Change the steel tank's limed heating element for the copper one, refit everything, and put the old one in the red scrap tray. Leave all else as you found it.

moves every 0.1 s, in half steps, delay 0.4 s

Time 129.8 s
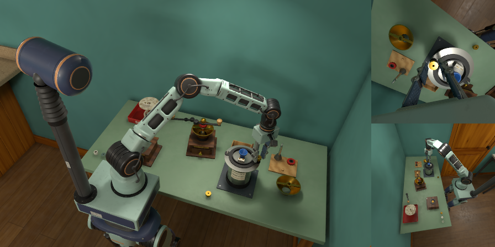C543 R583766482500600500415500447035e499670484

R500500500502392499500
R498500501500390500500e505492479
R500500500501392502500
R500500500501392502500
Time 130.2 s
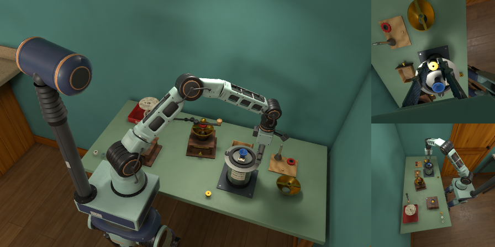C543 R583766482500600500480500402035e500667478

R500500500502390499500
R500500500502392499500
R498500501500392500500
R500502500501392502500
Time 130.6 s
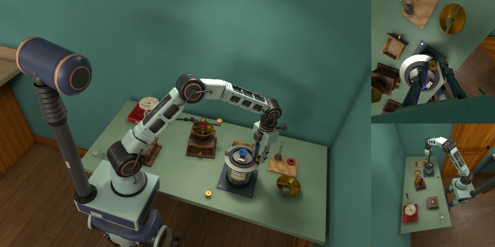C543 R583766482500600500557500418035e501665473

R500500500501392502500
R500500500502392499500
R498500501502392499500e503496480
R500500500500392500500
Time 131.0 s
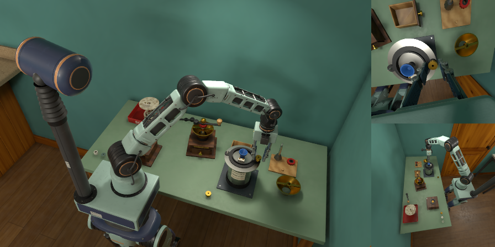C543 R583766482500600500599500486035e503664467

R500500500501392502500
R500500500503396500483
R500498500502424499500
R500496500500464500500
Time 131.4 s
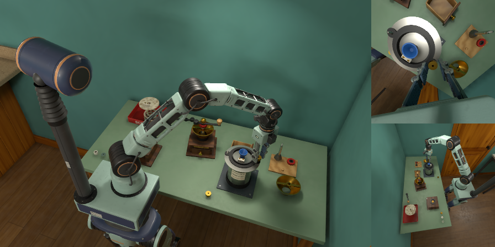C543 R582766482500600500572500570035e505663460

R500496500500526500500
R501496502500578500500
R501496502500602500500
R501496502499606498504
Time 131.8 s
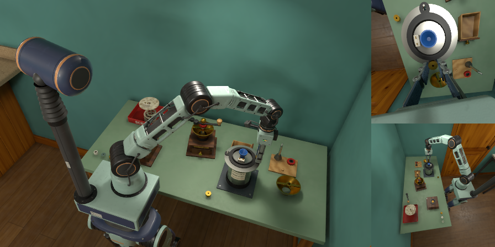C543 R583766482500600500518500598026e506663456

R500496500497604500500
R500496500497604500500
R500494500498604501500
R502494499498606501500
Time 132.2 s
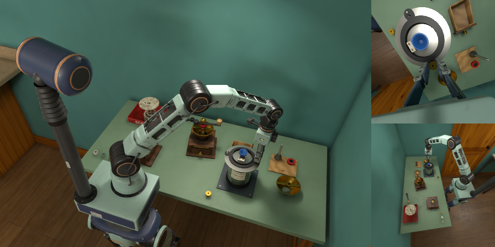C543 R582766482500600500566500575024e505663460

R502494499498606501500
R502494499498606501500
R502494499498604501500e493508535
R502494499497604500500
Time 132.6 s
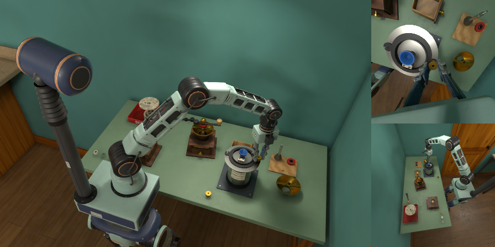C543 R582766482500600501600500507024e503663466

R502494499497604500500
R502494499497604500500
R502494499497606500500
R502494499497604500500
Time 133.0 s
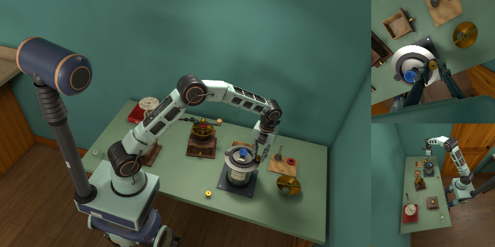C543 R582766482500600501575501434024e501665472

R502494499499604498500
R502494499497604500500
R502494499497606500500
R502494499497606500500
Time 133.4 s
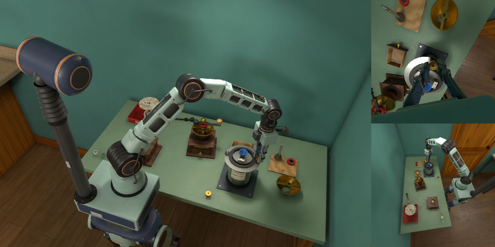C543 R582766482499600500516500401024e501666476

R502492499497606500500
R502492499497606500500
R502492499497604500500
R503492500497604500500e495522531
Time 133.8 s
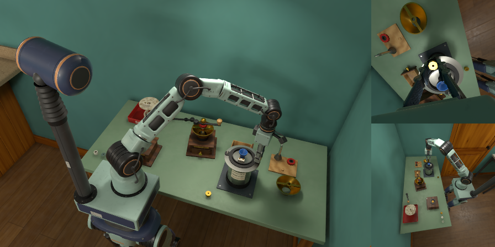C543 R582766482499600501434500425024e500669482

R503492500497604500500
R503492500497604500500
R504492499499606498500
R504492499499598498500
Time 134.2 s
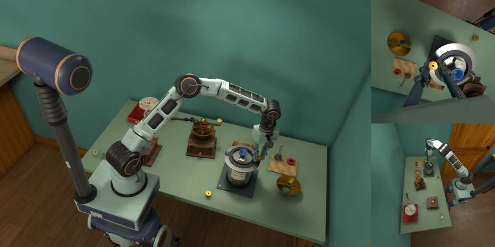C543 R582766482500600501400500494024e498673488

R504492499499562498500
hold
hold
hold
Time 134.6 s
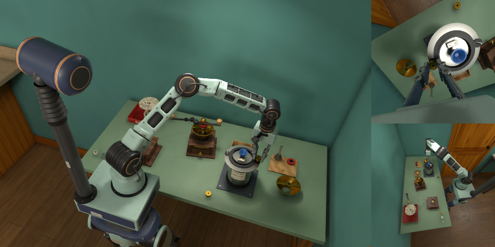C543 R582767482499600500424499565024e498677492

R500500500500500500500
hold
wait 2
R500500500500500500500
hold
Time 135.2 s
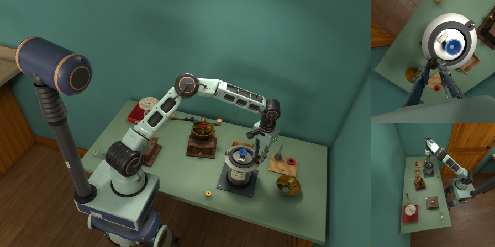C543 R582767482499600500438499579024e498678493

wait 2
R502496499499486498510
R502492499499470498500
R500494497500438500500
R499500498501408502500
R500502500501394502500
R498500501500392500500
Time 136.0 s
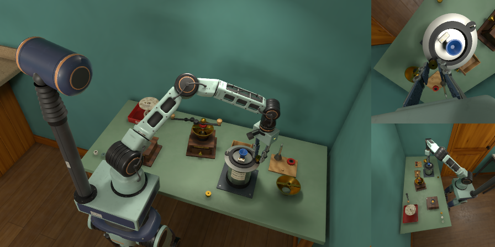C543 R583765482500600500431500572035e498676492

R499500498502390499500
R499500498501390502500e504484478
R500500500501394502500
R498502501500392500500
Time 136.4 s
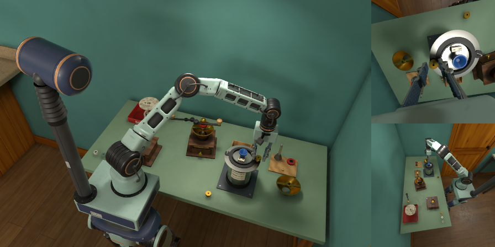C543 R583766482500600500400500507034e498672488

R500500500502392499500
R500500500501390502500
R500500500501390502500
R500500500500392500500
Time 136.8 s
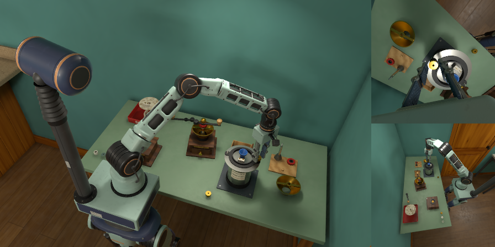C543 R582766482500600500420500440034e499670484

R500500500502392499500
R500500500501392502500e505494479
R500500500501392502500
R498500501501390502500
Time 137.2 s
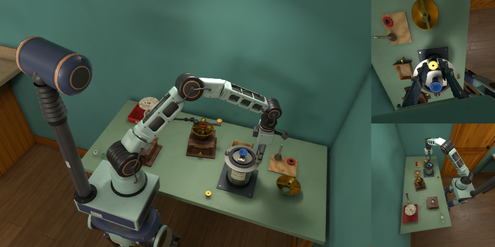C543 R583766482500600500490500401034e500667478

R500500500502392499500
R500500500502390499500
R500500500500390500500
R500500500501392502500
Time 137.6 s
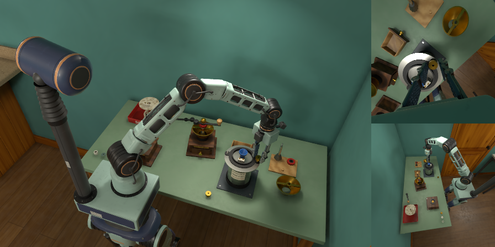C543 R582766482499600500572500431034e502664471

R500500500503392500500
R500500500503390500500
R498500501502390499500
R500500500502392499500
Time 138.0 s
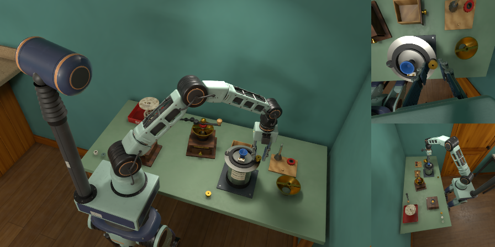C543 R583766482500600500600500495034e503663467

R500500500500392500500
R500500500500396500484e505502482
R500500500502426499500
R498500501503466500500
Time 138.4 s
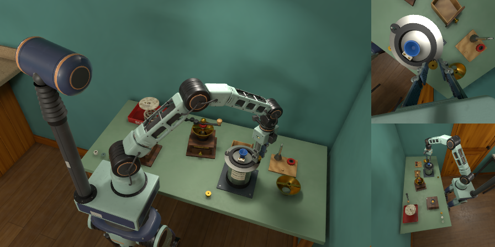C543 R582766482500600500564500577034e505663459

R500500500500526500500
R500500500498578501500
R500500500498602501500
R500500500498606501493
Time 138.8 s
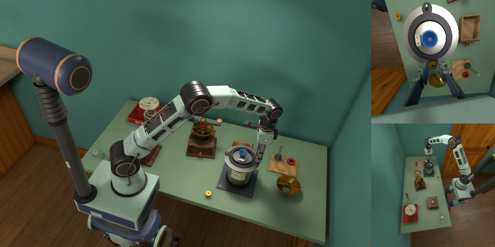C543 R582766482500600500516500599025e506663456

R500500500497606500500
R500500500497604500500
R500500500498604501500
R500500500498604501500
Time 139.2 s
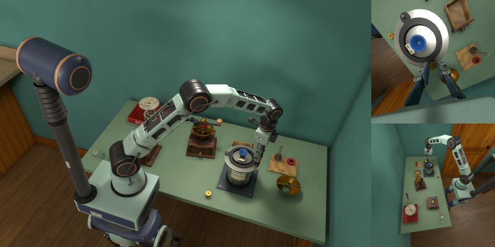C543 R582766482500600501573500568024e505663460

R500500500498604501500
R500500500498604501500
R500500500498604501500
R500500500498604501500
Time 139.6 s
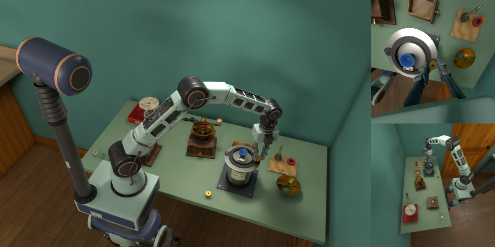C543 R582766482500600501600500497024e503663465

R500500500498604501500e494512533
R499500498498604501500
R500500500498604501500
R500498500498606501500
